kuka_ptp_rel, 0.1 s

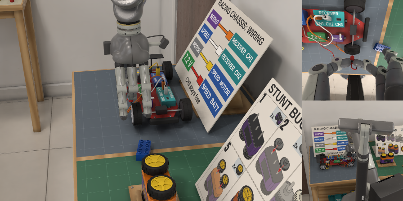R joints 5 39 -13 97 -2 52 70, 615 -152 905, 0 0 -100, -31 -95 0, 5, tips 0 -16 159, 30 95 176, 0 11 160, -30 95 176. Torso joints 774. Camera 191 -1081 1456, 40 77 -49, 89 -46 0

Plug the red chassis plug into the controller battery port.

PTP_REL {A1 -0.29, A2 -0.53, A3 0.02, A4 -0.65, A5 -0.77, A6 1.36, A7 -0.75}
GRIP(0.0)
